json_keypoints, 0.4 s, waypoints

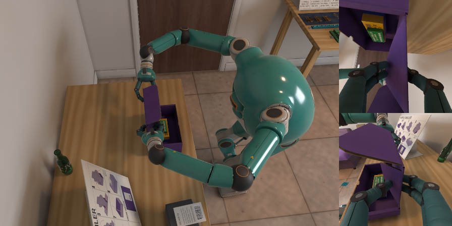R 603 -32 171, 12 88 -47, 99 -14 0, 12, tips 0 -14 142, 12 16 144, -12 16 144. L 602 129 172, 5 -88 -46, 100 7 -1, 28, tips 0 22 144, 12 -23 146, -12 -24 146. Base. Camera 645 837 1172, -11 -61 -79, -99 15 3
{"right": {"points": [588.6, -137.3, 227.2, 586.9, -29.8, 171.3, 618.9, -34.3, 171.2], "thumb": [0.0, -13.9, 142.0], "index": [11.5, 15.6, 144.3], "middle": [-11.5, 15.6, 144.4]}, "left": {"points": [595.8, 235.2, 227.2, 626.3, 130.6, 171.4, 578.4, 127.5, 171.8], "thumb": [0.0, 21.7, 144.3], "index": [11.5, -22.9, 145.9], "middle": [-11.5, -24.0, 145.7]}, "base": [0.0, 0.0, 0.000]}

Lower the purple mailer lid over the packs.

{"right": {"points": [590.0, -132.5, 227.0, 594.1, -26.0, 171.0, 614.9, -28.9, 171.0], "thumb": [0.0, -4.7, 140.0], "index": [11.5, 8.3, 143.1], "middle": [-11.5, 7.4, 142.2]}, "left": {"points": [597.4, 229.5, 227.3, 623.3, 124.7, 171.5, 584.2, 122.2, 171.9], "thumb": [0.0, 16.5, 143.4], "index": [11.5, -18.2, 144.8], "middle": [-11.5, -18.8, 144.7]}, "base": [0.1, 0.1, -0.001]}
